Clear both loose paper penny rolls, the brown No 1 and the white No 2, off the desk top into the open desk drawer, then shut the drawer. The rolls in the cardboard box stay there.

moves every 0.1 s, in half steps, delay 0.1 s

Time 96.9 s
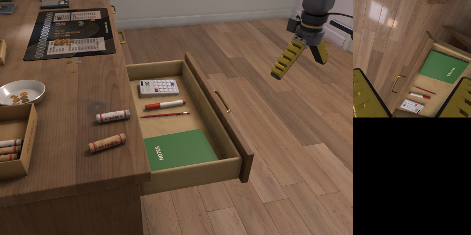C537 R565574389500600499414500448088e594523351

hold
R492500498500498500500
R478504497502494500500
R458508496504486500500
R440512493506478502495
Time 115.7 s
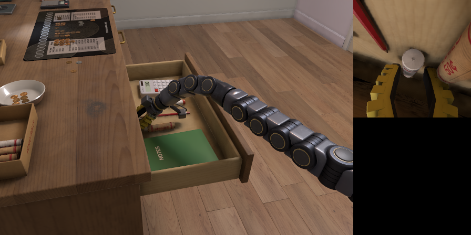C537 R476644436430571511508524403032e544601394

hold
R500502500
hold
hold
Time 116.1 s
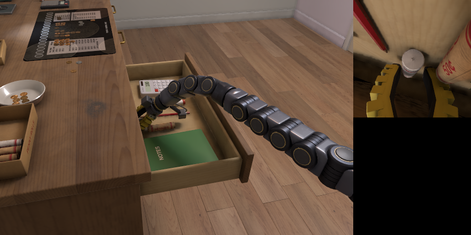C537 R476644436430571512508524403031e544601394

R510488499498500500500
R522472499496500500500
R536450500494500498500
R552438501492502496500
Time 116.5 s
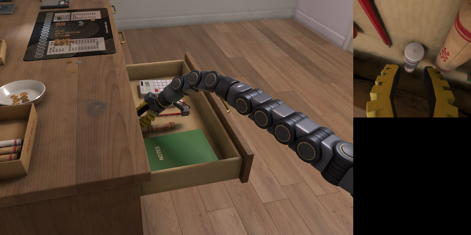C537 R479640435430571510508522403031e545596394

R566426506494502496500
R579426512496502494500
R589430519500504492500
R595440523502504492490
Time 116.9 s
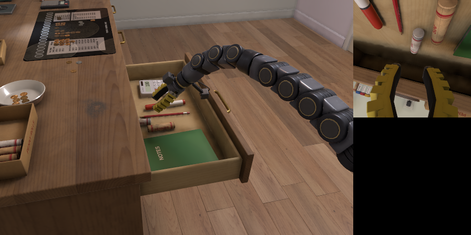C537 R494625437433574509507518402031e556579395

R599452525504504492500
R606468526504504492484
R608478530508504492500
R610494530508504492492
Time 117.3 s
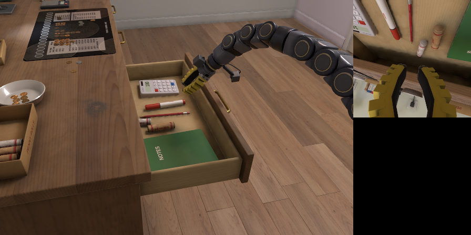C537 R516616442438577513505520402017e571565396

R608506530510504491500
R608520530510504491490
R604534530512506491500
R596548527512506493500
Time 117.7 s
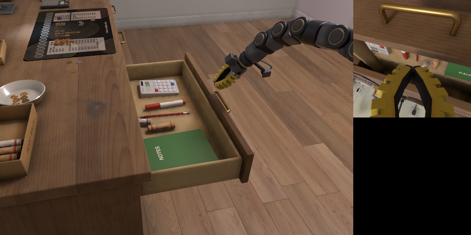C537 R540618449443579520504527404000e588560397

R575558522512504493500
R549566515510504495500
R515572509508504496500
R486572509508502496500
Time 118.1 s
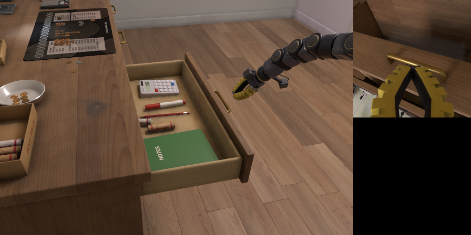C537 R553631453447580529501535406000e599565400

R476558505506500498500
R480538505504502500500
R488516505504502500500
hold
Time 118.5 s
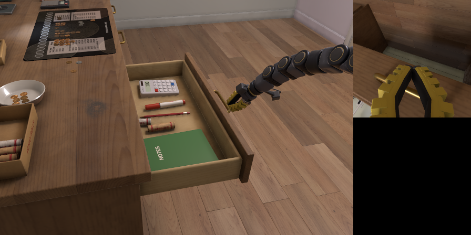C537 R549642454448579532501538408000e595573402

hold
hold
R492500496
R480500495
R472500494
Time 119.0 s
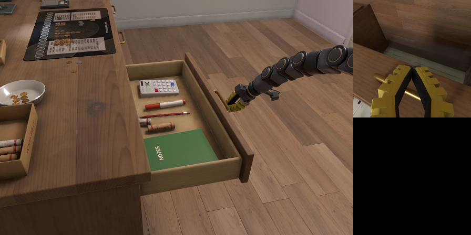C537 R549642454448579533501539408000e594573402

R468500492
R453500486
R429498480
R411496475
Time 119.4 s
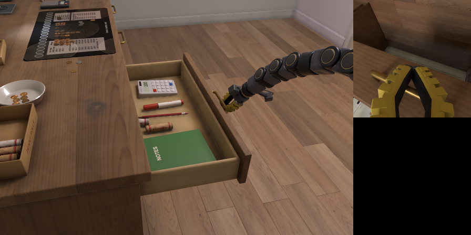C537 R543642453449579533501539408000e589574401

R398496471
R392496470
R390496470
R390494470
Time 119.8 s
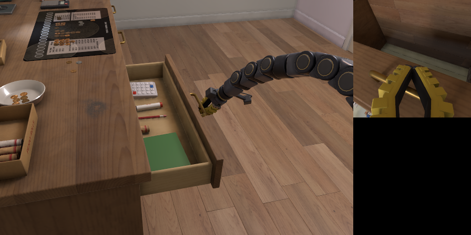C537 R525642448449579533501539408000e574575398

R390494468
R390494468
R390492468
R400492471
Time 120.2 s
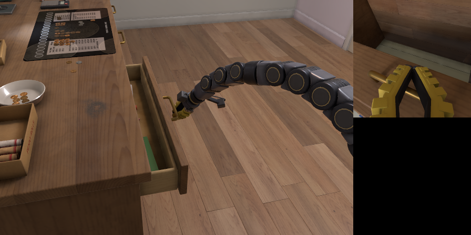C537 R504642443449580533501539408000e557579393

R412492473500498502500
R431492478
R445492481
R457492484
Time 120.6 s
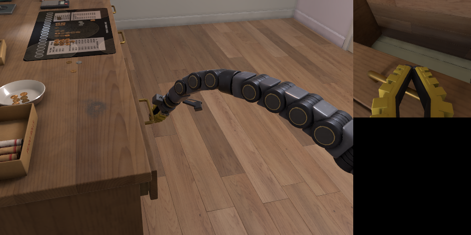C537 R488642439449580532502538408000e546586390

R467492486
R477492489
hold
hold
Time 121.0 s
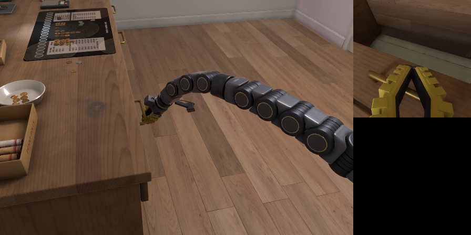C537 R483643438449580532502538408000e543588389

hold
R494488494
R506486498500500500532
R528482504
